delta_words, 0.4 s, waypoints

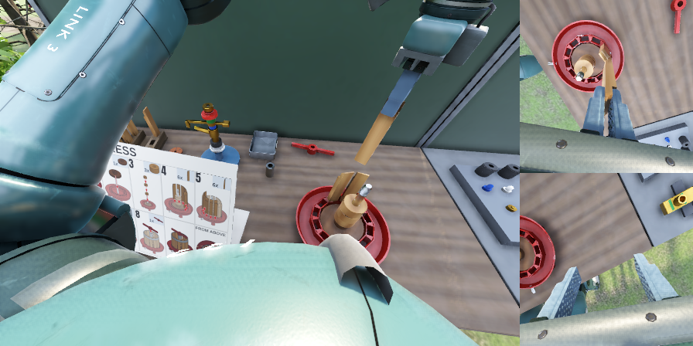R 478 224 65, 10 96 25, 93 0 -37, 66. L 223 173 290, -1 100 1, 66 0 75, 7. Base. Head 22 50. Camera 535, 0 77 64, 100 0 0

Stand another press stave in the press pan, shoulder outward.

R left 1 away 1 tipaway 0 L right 51 down 68 near 24 cw 11 close 6 B500500500 E500500
